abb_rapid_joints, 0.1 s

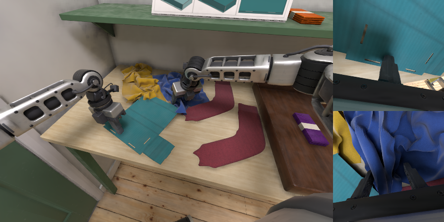R joints 84 47 -99 90 -111 61 50, 559 -245 22, 38 1 -93, 0 -100 0, 66. L joints 71 18 -77 74 -96 89 10, 476 40 14, -16 -18 -97, -67 -70 24, 0. Torso joints 354. Base. Head -19 45. Camera 116 -26 430, 68 -23 -70, -32 -95 0
T_ROB_R: MoveAbsJ [84.3,47.0,-99.3,90.2,-111.2,61.2,50.2], vmax, fine, tool0;
T_ROB_R: g_MoveTo 66.1;
T_ROB_L: MoveAbsJ [70.6,18.3,-76.7,74.0,-95.8,88.8,9.6], vmax, fine, tool0;
T_ROB_L: g_MoveTo 0.0;
Set_torso [353.9];
Set_base [0.0,0.0,0.0];
Set_head [-18.5,44.6];

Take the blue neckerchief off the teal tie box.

T_ROB_R: MoveAbsJ [83.6,46.3,-99.1,89.1,-111.3,60.9,49.5], vmax, fine, tool0;
T_ROB_L: MoveAbsJ [70.0,18.1,-77.1,73.5,-96.1,88.3,9.3], vmax, fine, tool0;
Set_base [0.1,0.1,0.0];
Set_head [-18.6,44.5];
